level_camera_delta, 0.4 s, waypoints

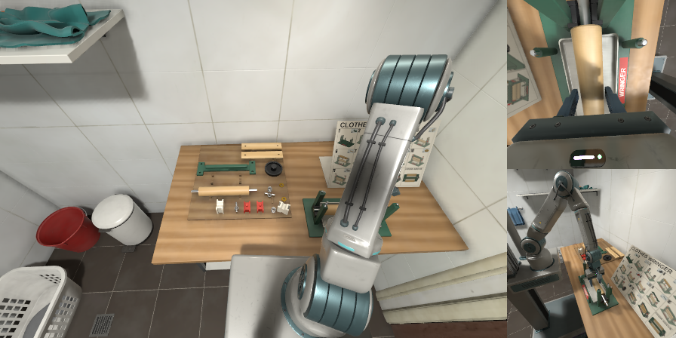R 382 718 367, -1 100 1, 1 1 -100, 50. Base. Camera 1567, 0 79 62, 100 0 0

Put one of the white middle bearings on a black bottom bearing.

R489370500499496500500 B500500500
